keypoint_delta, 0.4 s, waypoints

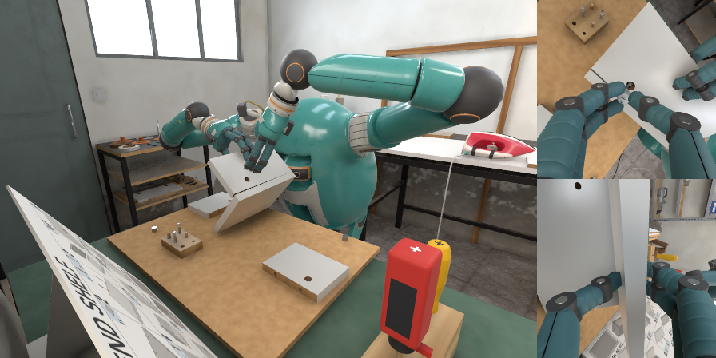R -67 197 742, 65 50 -58, 37 -87 -33, 11, tips 0 -12 143, 12 17 147, -12 17 147. L -41 177 644, -43 85 30, 5 -32 95, 4, tips 0 11 146, 12 -9 147, -12 -10 147. Base. Camera 391, -1 32 95, 100 3 0

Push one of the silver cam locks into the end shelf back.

R500499501504489495496508503t500526485i500476489m500477488 L493512506511502507503497517t500495498i500502499m500506498
